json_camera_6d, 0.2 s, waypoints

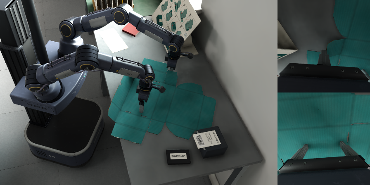R 31 51 1600, -4 63 77, -28 74 -61, 110. L 188 -135 1699, 0 51 86, -29 82 -49, 0. Base. Camera 2037, 4 -63 -78
{"right": {"position": [0.031, 0.051, 1.600], "rotation": [0.960, 0.238, -0.148, -0.278, 0.738, -0.615], "gripper": 0.110}, "left": {"position": [0.188, -0.135, 1.699], "rotation": [0.958, 0.250, -0.142, -0.288, 0.825, -0.487], "gripper": 0.000}, "base": [0.000, 0.000, 0.000]}

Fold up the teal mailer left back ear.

{"right": {"position": [0.028, 0.057, 1.609], "rotation": [0.961, 0.239, -0.136, -0.271, 0.740, -0.615], "gripper": 0.110}, "left": {"position": [0.182, -0.126, 1.675], "rotation": [0.958, 0.248, -0.145, -0.287, 0.780, -0.556], "gripper": 0.000}, "base": [0.000, 0.000, 0.000]}
